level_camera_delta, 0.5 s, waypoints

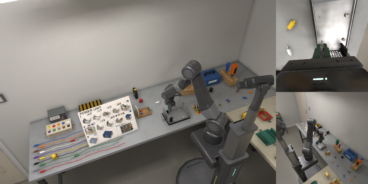R 171 1406 1302, 0 100 0, 34 0 -94, 11. Base. Camera 1470, -5 67 74, 100 8 0

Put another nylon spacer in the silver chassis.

R500518500500500500490 B500500500
